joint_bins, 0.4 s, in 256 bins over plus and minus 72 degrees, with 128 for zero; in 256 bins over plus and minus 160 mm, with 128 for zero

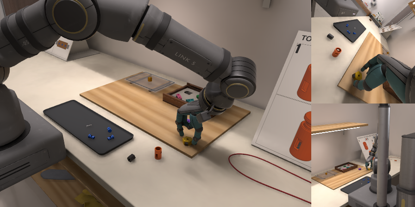R joints 54 56 7 64 21 86 -136, 401 -290 787, 0 0 -100, 15 99 0, 20, tips 13 17 104, 13 61 106, 5 37 62. Torso joints 457. Base. Camera -45 -607 1165, 64 61 -47, 70 -72 1

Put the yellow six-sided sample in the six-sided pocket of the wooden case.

128 128 128 128 128 128 128 26 128 132 128 128 123 128 128 128 128 128 128 128 128
